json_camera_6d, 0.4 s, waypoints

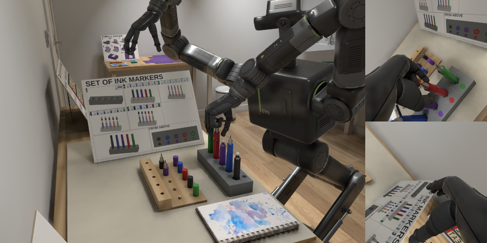R -137 -260 1170, 2 94 35, -81 21 -54, 96, tips 15 -12 123, 21 106 124, 4 106 125, -13 107 122, -28 104 102. L 111 36 1032, 1 94 35, 100 1 -4, 12, tips 15 -28 124, 15 -66 126, 6 -43 74, -10 -40 66, -22 -39 59. Base. Camera 536, -2 -94 -35
{"right": {"position": [-0.137, -0.260, 1.170], "rotation": [0.581, 0.275, -0.766, -0.814, 0.214, -0.540], "gripper": 0.096, "thumb": [0.015, -0.012, 0.123], "index": [0.021, 0.106, 0.124], "middle": [0.004, 0.106, 0.125], "ring": [-0.013, 0.107, 0.122], "little": [-0.028, 0.104, 0.102]}, "left": {"position": [0.111, 0.036, 1.032], "rotation": [0.040, -0.350, 0.936, 0.999, 0.006, -0.041], "gripper": 0.012, "thumb": [0.015, -0.028, 0.124], "index": [0.015, -0.066, 0.126], "middle": [0.006, -0.043, 0.074], "ring": [-0.010, -0.040, 0.066], "little": [-0.022, -0.039, 0.059]}, "base": [0.000, 0.000, 0.000]}

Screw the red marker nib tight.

{"right": {"position": [-0.137, -0.260, 1.171], "rotation": [0.581, 0.276, -0.766, -0.814, 0.214, -0.540], "gripper": 0.096, "thumb": [0.015, -0.012, 0.123], "index": [0.021, 0.106, 0.124], "middle": [0.004, 0.106, 0.125], "ring": [-0.013, 0.107, 0.122], "little": [-0.028, 0.104, 0.102]}, "left": {"position": [0.110, 0.035, 1.032], "rotation": [-0.536, -0.294, 0.792, 0.844, -0.196, 0.499], "gripper": 0.012, "thumb": [0.015, -0.029, 0.124], "index": [0.015, -0.066, 0.126], "middle": [0.006, -0.043, 0.074], "ring": [-0.010, -0.040, 0.065], "little": [-0.021, -0.039, 0.059]}, "base": [0.000, 0.000, 0.000]}
